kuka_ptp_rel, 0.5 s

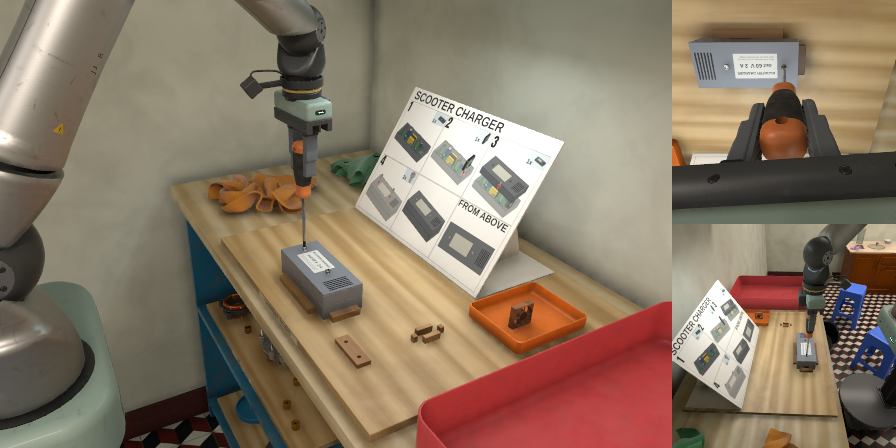R joints -4 26 27 98 -14 59 30, 506 216 1029, 0 0 -100, -10 100 0, 32. Torso joints 534. Camera 119 -633 1391, 42 79 -45, 88 -47 1

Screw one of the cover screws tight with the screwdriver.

PTP_REL {A1 -8.83, A2 -1.66, A3 -12.08, A4 0.41, A5 6.80, A6 -1.14, A7 49.32}
GRIP(21.8)
